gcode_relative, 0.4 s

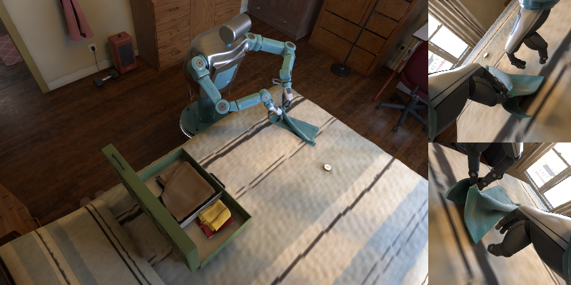R 611 72 60, 0 0 -100, 86 50 0, 40, tips 15 20 124, 21 74 125, 4 74 125. L 595 193 104, 4 -2 -100, -95 32 -5, 0, tips 15 -38 125, 24 -50 126, 5 -52 124. Base. Camera 1229 -1156 1409, -42 45 -79, 66 75 7

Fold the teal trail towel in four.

T1 G91 G1 X-0.4 Y3.8 Z-2.6 A0.0 B0.0 C0.0 S39.8
T2 G91 G1 X0.1 Y1.0 Z0.1 A-0.1 B-0.1 C-0.4 S0.0
